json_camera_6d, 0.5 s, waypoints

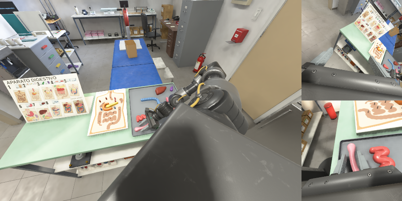R -60 180 674, -71 62 33, -33 -71 62, 33. L -526 332 73, -36 -10 93, 71 -67 20, 110. Base. Head -50 49. Camera 1488, 0 -66 -75
{"right": {"position": [-0.060, 0.180, 0.674], "rotation": [-0.619, -0.338, -0.709, -0.329, -0.708, 0.625], "gripper": 0.033}, "left": {"position": [-0.526, 0.332, 0.073], "rotation": [-0.605, -0.733, -0.311, 0.710, -0.674, 0.204], "gripper": 0.110}, "base": [0.000, 0.000, 0.000], "head": [-0.875, 0.849]}

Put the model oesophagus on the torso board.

{"right": {"position": [-0.060, 0.180, 0.674], "rotation": [-0.619, -0.339, -0.709, -0.328, -0.709, 0.625], "gripper": 0.003}, "left": {"position": [-0.526, 0.332, 0.073], "rotation": [-0.605, -0.733, -0.311, 0.710, -0.674, 0.204], "gripper": 0.110}, "base": [0.000, 0.000, 0.000], "head": [-0.875, 0.849]}
